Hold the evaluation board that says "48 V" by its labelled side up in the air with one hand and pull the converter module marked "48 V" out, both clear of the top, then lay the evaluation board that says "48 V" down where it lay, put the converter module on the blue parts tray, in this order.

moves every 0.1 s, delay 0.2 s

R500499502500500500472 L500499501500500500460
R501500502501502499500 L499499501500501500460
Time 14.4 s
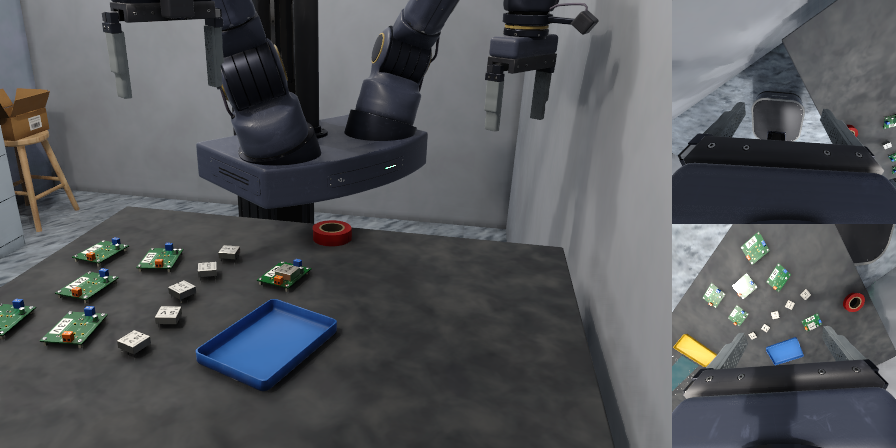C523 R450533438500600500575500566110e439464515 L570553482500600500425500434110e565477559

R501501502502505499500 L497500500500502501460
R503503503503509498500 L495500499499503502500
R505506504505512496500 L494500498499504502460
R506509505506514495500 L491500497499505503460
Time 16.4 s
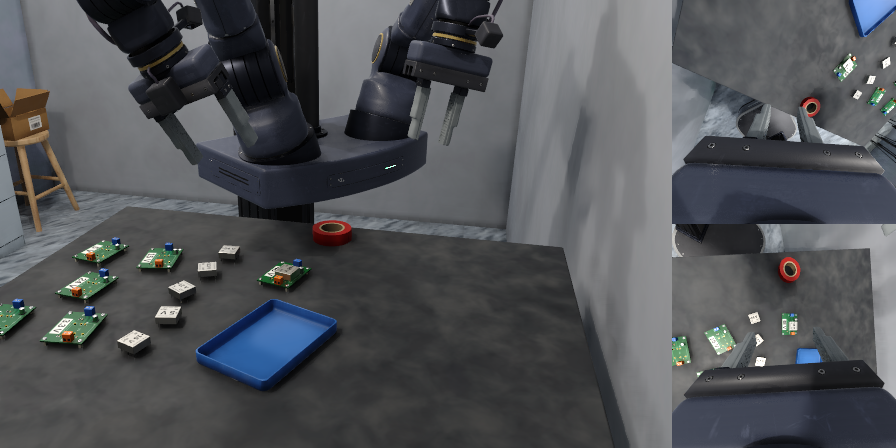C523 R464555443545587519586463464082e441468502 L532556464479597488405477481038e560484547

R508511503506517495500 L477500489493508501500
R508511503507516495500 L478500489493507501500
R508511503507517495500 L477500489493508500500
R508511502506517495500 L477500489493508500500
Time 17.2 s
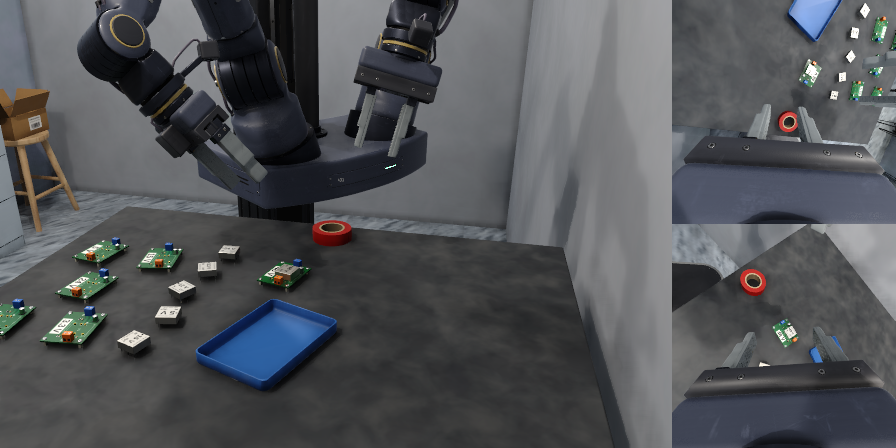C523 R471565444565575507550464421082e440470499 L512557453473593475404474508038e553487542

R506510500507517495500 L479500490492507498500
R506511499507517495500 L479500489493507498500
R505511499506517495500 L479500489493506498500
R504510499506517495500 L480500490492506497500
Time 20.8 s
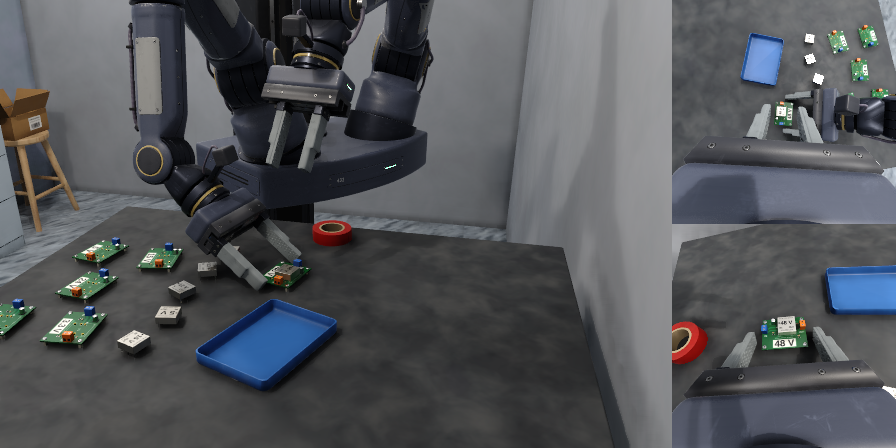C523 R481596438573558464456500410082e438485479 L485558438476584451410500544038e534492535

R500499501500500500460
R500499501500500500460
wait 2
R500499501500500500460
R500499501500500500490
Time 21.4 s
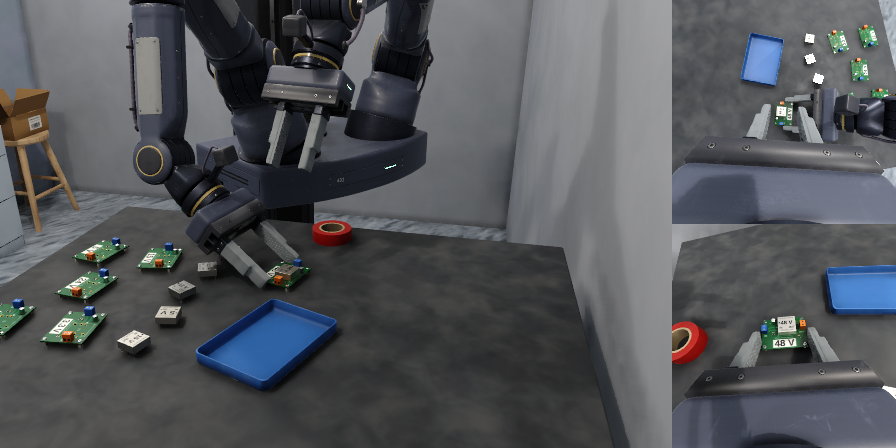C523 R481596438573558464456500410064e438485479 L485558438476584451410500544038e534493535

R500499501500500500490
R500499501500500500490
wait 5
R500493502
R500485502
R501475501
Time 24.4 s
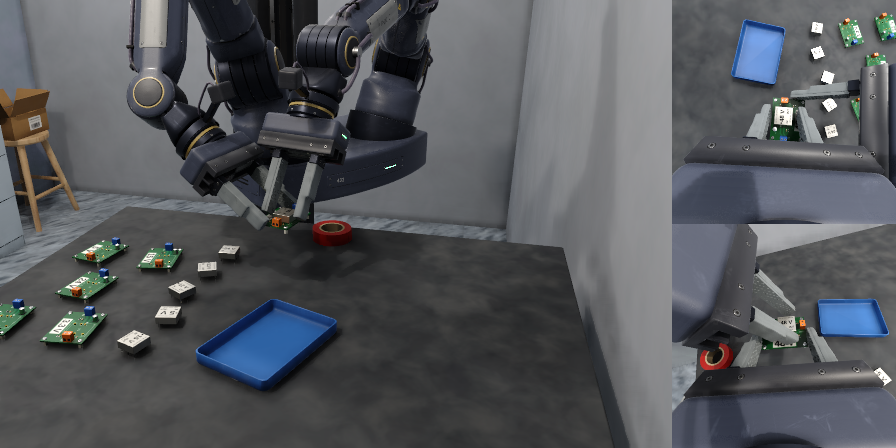C523 R481575438573558465456500410064e439471497 L483573434476584451410499544038e532501530

hold
hold
hold
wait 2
L500499501
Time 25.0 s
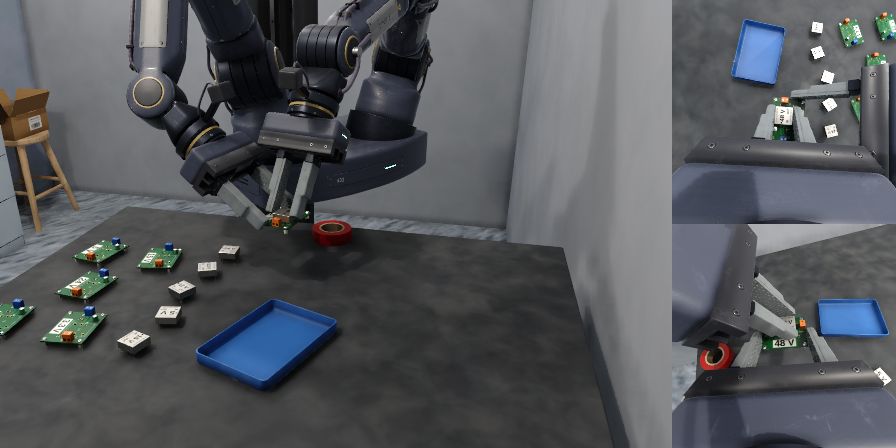C523 R481575438573558465456500410064e439471497 L483573434476584451410499544024e532501530

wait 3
L500497501499500501500
R500498501500500501500 L500495501498500501500
L500494502496500502500
L500494502495500502500
L500495501499500500500
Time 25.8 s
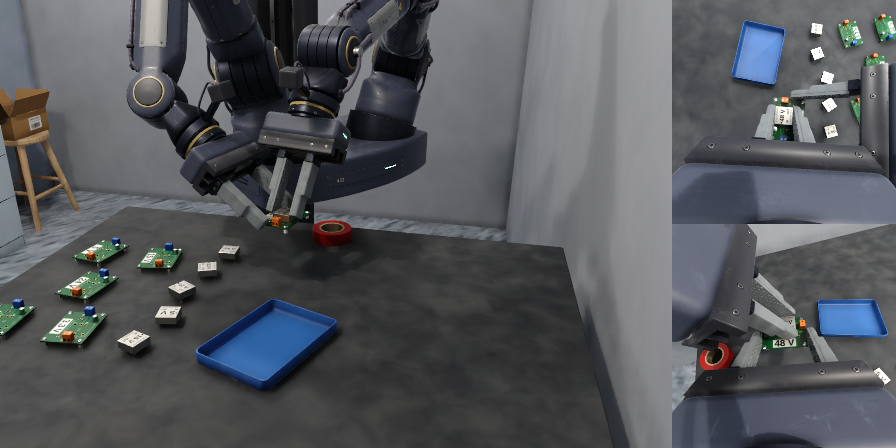C523 R481574438573559464456500410064e439471497 L483573434475583451410499544024e532501530

L500496501504500498500
L500496501507500497500
L500496501506500497500
L500496501501500500500
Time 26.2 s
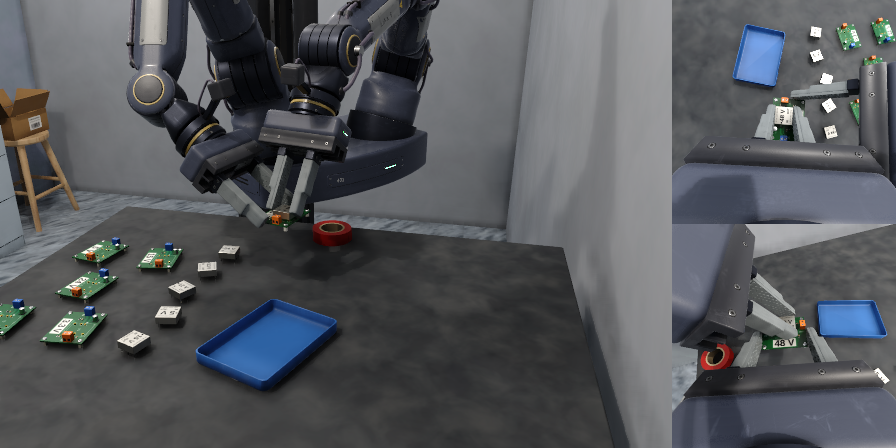C523 R481574438573558464456500410064e439471497 L483572434475582449410500544024e532500530

R500502502 L500496502495500502500
L501495502493500503500
L501495502494500503500
L500496501498500501500
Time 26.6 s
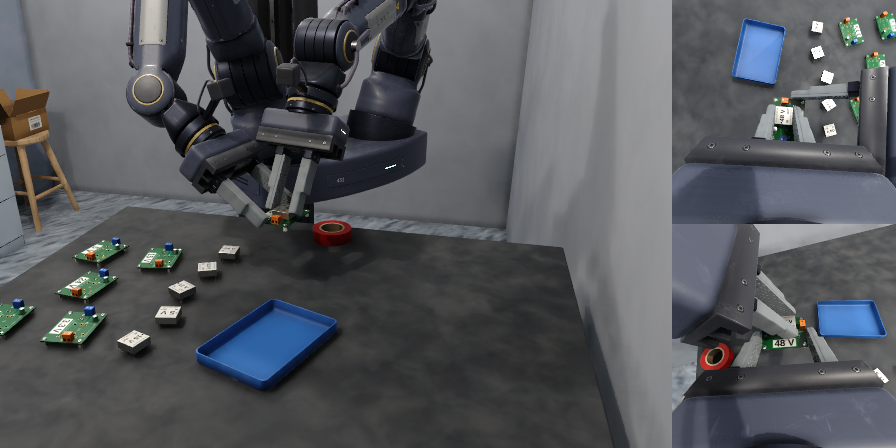C523 R481574438573558464456500410064e439471497 L483572434476585452410499544024e531501530

L500496501503500499500
hold
hold
hold
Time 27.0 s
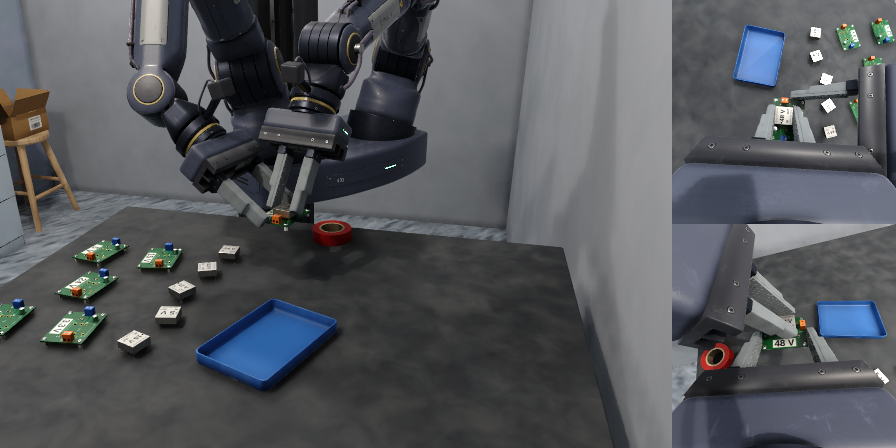C523 R482574438573558464456500410064e439471497 L483571434475583451410499544024e532500530

hold
hold
hold
hold
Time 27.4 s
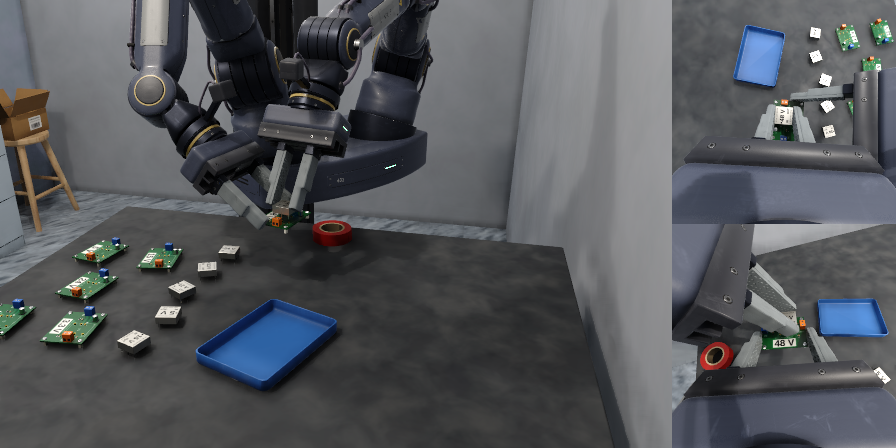C523 R482574438572559465456500410064e439471497 L483570434475583451410499544024e532500530

L500501502
hold
hold
hold
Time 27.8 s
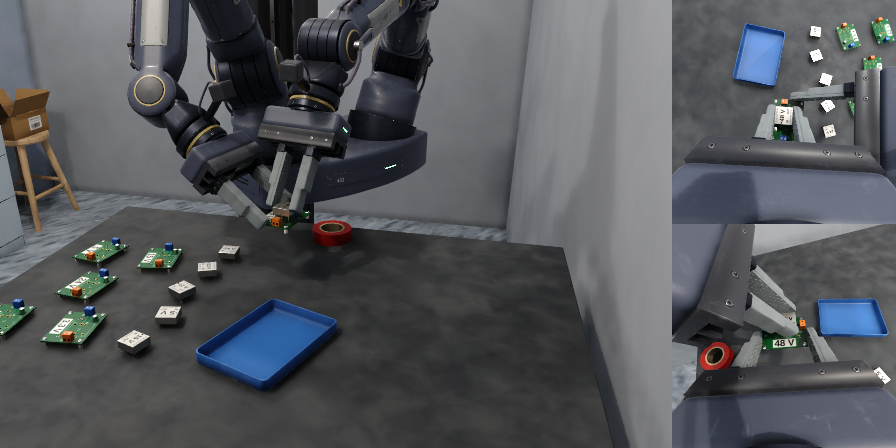C523 R482574438572559465456500410064e439471497 L483571434475584451410499544024e532500530

R500506501 L503493507e506495503
R500514501 L507490511e510490506
R500524501 L515495506e512494503
R500532501 L523506497e514505497
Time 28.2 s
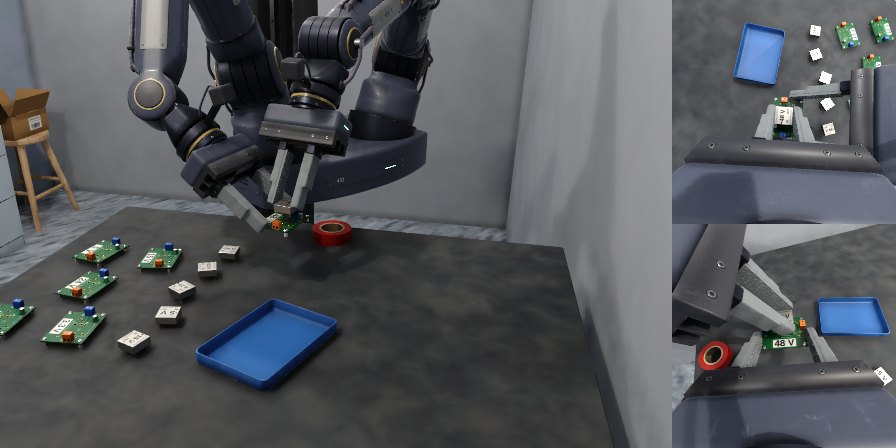C523 R481577438573559465456500410064e439472496 L484570436475583451410499544024e533499531

R500534500499500499500 L529516485500500499500e514519490
R500532500 L533525478e513529485
R499523501 L531530477
R499514502 L528531480
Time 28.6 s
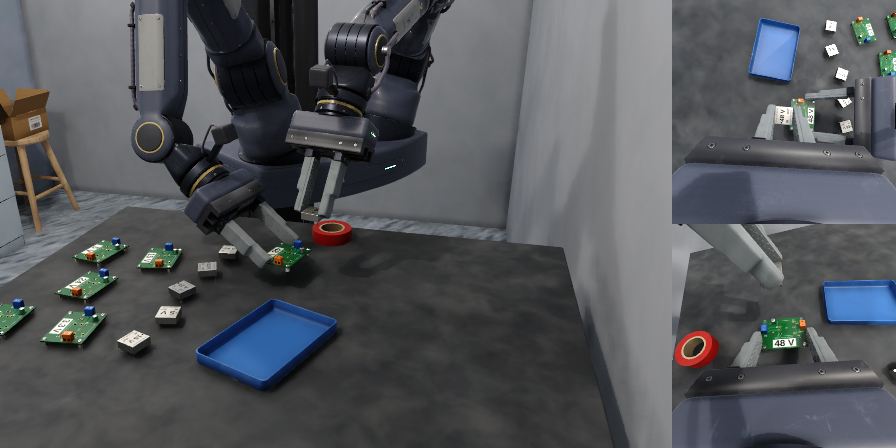C523 R482590438573558465456500410064e439480485 L494574432476584451410500544024e539501530

R500506502 L517533488
L508534495500500499500
L502527500
R500500501500499500518 L501517501500500500516
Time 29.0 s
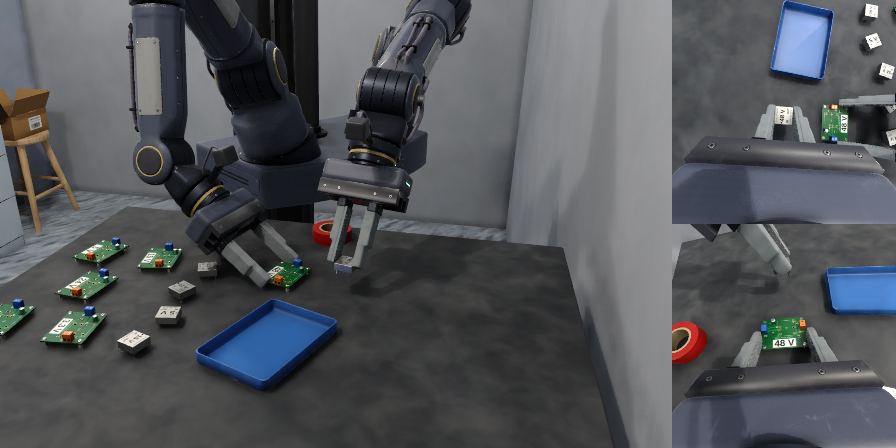C523 R481596438573558464456500410064e438486479 L504588424476584451410500544024e543514524

L500507501
L500502501
hold
hold
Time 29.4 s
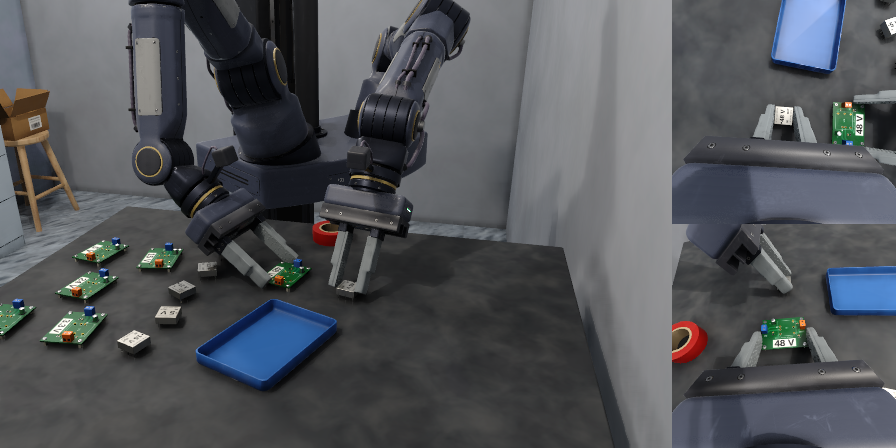C523 R482596438574558465457500410064e438486478 L504595424476584451410500544034e543519522

hold
hold
R500499501
hold
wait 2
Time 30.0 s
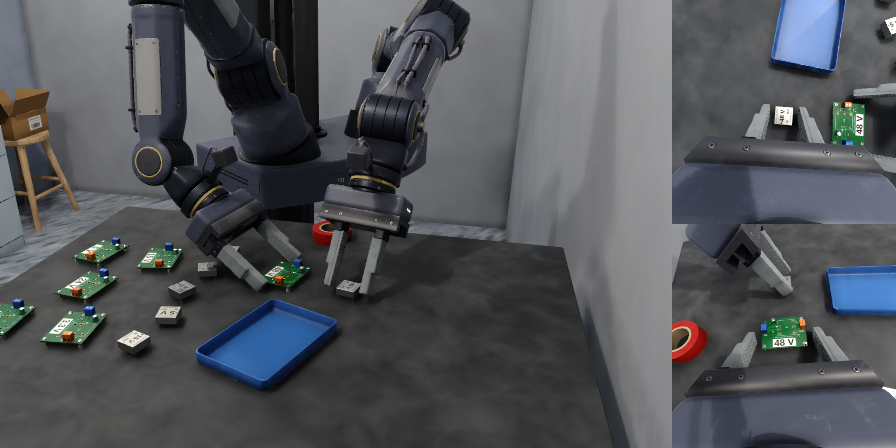C523 R481596438574558465457500410082e438486478 L504595424476584451410500544040e543520522

hold
L500498501
L500497501
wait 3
R500492501 L500490502
R501484500500500500464 L500479505
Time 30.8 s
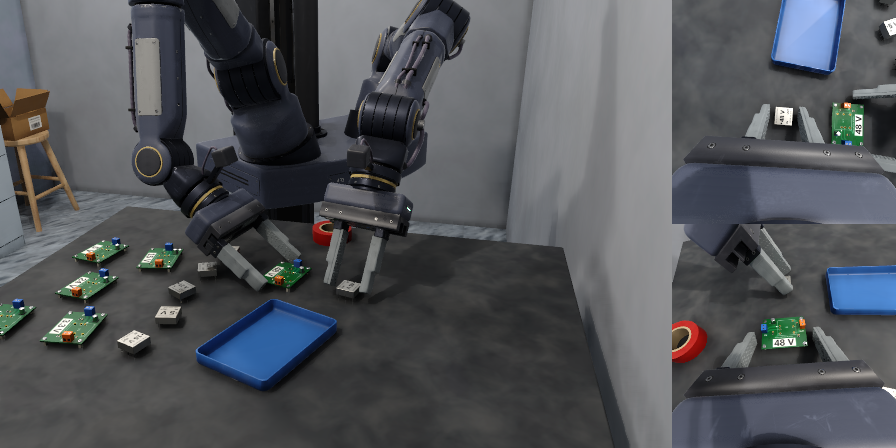C523 R481596438573558465457500410082e438486478 L504594424476584451410500544040e543519522

R507476498 L502470518
R515473494500501501500 L505466532
R526479488501501503500 L507466541
R536488483501500504500 L507468547
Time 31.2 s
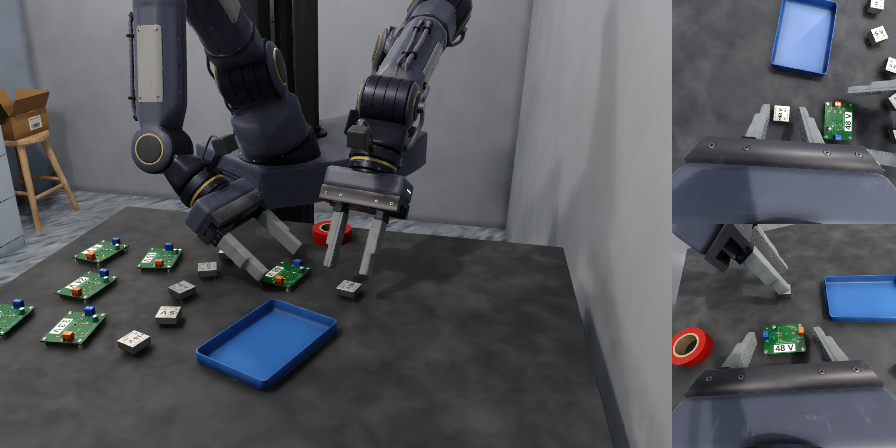C523 R482590437573558465457500410082e439481483 L504587427476584451410500544040e544512525

R538494481501500503500 L507472547500500500500
R534495483501501503500 L507473545
R526495487 L505478536
R517497492500500502500 L504485525
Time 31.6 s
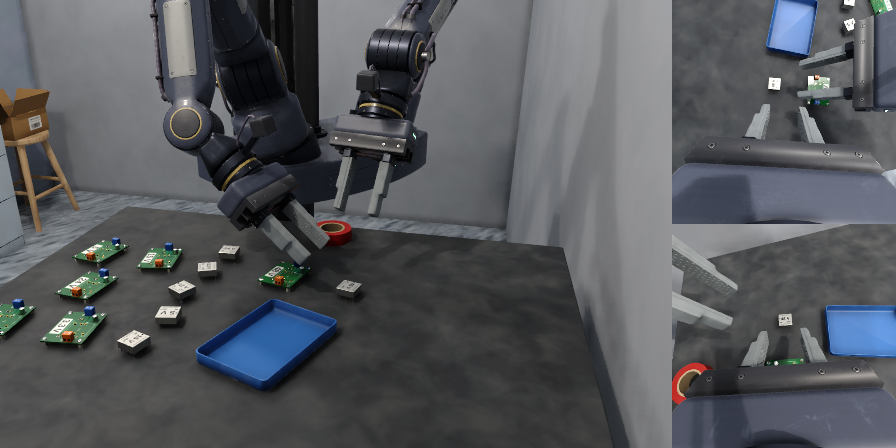C523 R496584430571562466457500410046e445478485 L507574445476584451410500544040e551491538

R508498496 L502493513
R502498500500500500500
hold
R500499501
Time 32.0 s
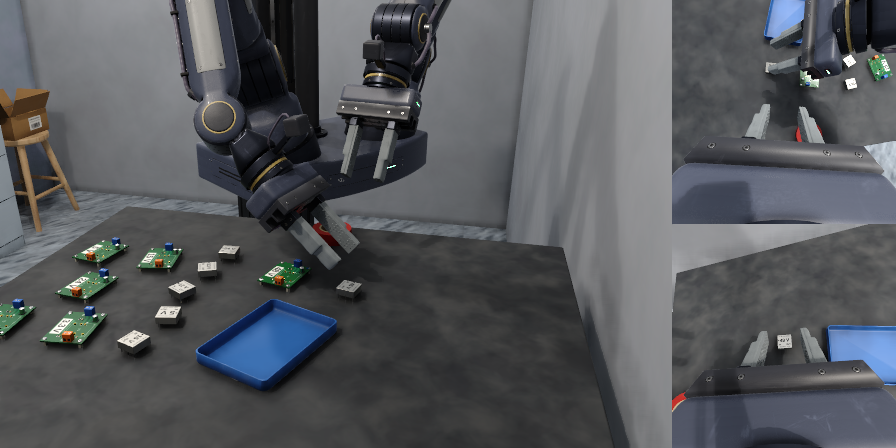C523 R504583425569564466456499410046e448478483 L509567456476584451410500544040e554482548

R501500501
R503505501
R504511500
R506517498
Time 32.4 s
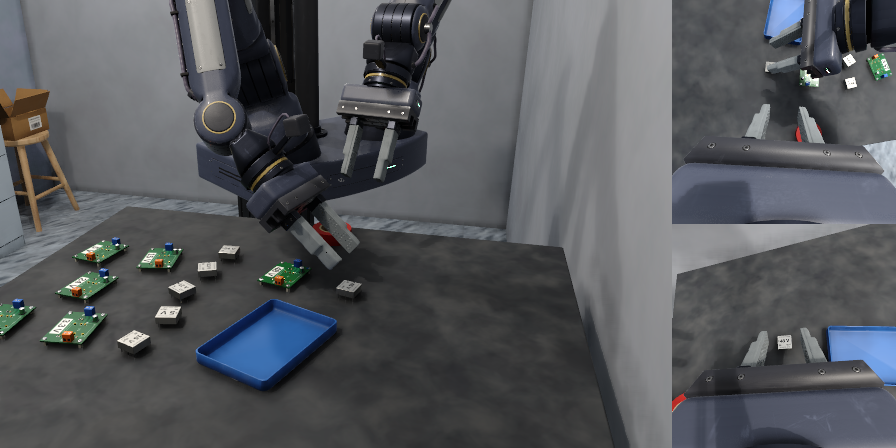C523 R504583425569564466456500410046e448479483 L509567456476584451410500544040e554482548

R506520498
R504517500
R502512501
R501506501
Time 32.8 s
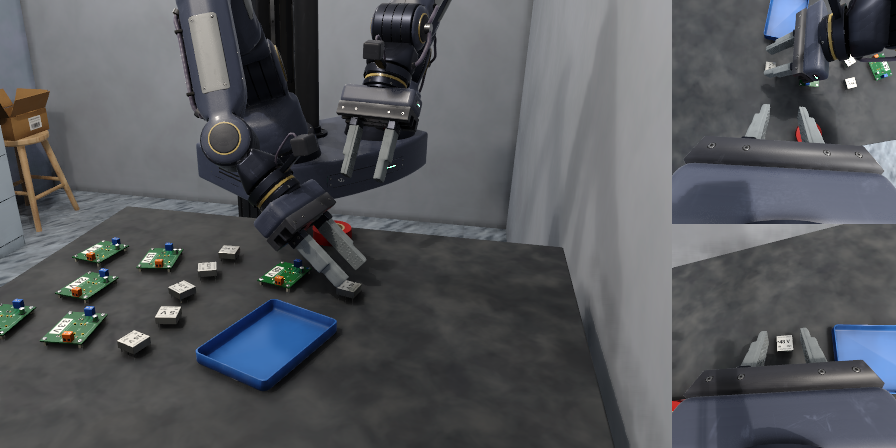C523 R506590424569564466456500410046e450483478 L509567456476584451410500544040e554482547

hold
hold
R500499502500500500460
R500499502500500500460
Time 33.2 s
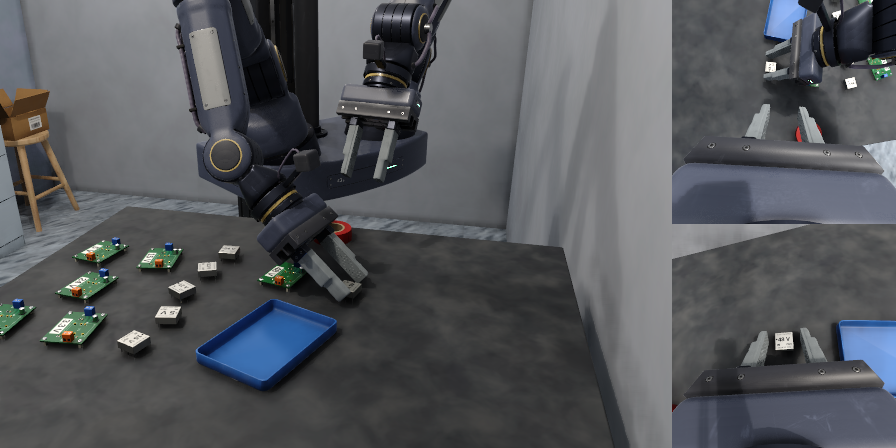C523 R507594424569564466456500410046e450486475 L509567456476584451410500544040e554482548

R500499501500500500460
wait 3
R500499501500500500460
R500499501500500500471
hold
